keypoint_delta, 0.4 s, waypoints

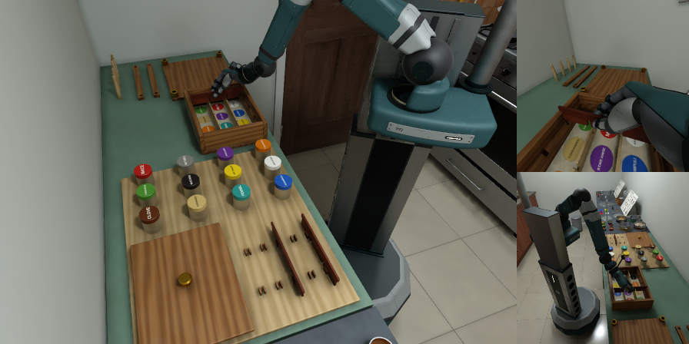R -153 670 1109, -64 74 -20, -30 0 96, 1, tips 15 39 125, 24 55 126, 7 55 126. Base. Camera 767, 0 70 72, 100 -1 0

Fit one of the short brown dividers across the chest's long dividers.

R501503501498500504501500495t501507498i500498500m500498499 B500500500
